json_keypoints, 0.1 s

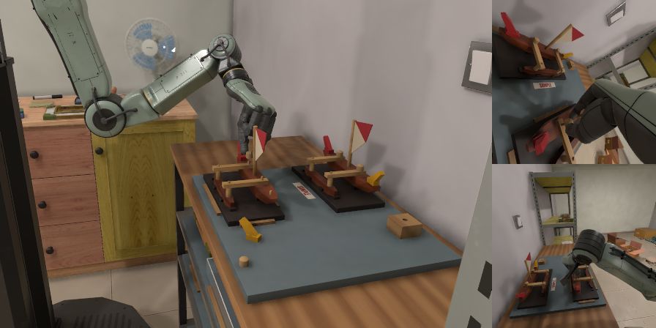R 526 -151 959, -21 -27 -94, 63 -77 9, 3, tips 18 40 149, 22 69 150, 8 54 76, -14 51 68. Camera 337 -1093 1293, 17 92 -36, 98 -17 3
{"arm": {"points": [550.7, -118.7, 1071.6, 518.8, -142.7, 957.9, 533.0, -160.2, 959.8], "thumb": [18.4, 40.1, 148.7], "index": [22.1, 69.5, 150.2], "middle": [8.4, 54.0, 76.0], "ring": [-13.5, 51.2, 67.8]}}

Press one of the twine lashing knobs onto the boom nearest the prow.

{"arm": {"points": [550.4, -118.5, 1068.6, 519.0, -143.9, 955.1, 531.7, -159.3, 956.8], "thumb": [19.4, 47.1, 146.7], "index": [22.1, 62.5, 148.2], "middle": [8.3, 53.9, 76.3], "ring": [-13.5, 51.3, 68.4]}}
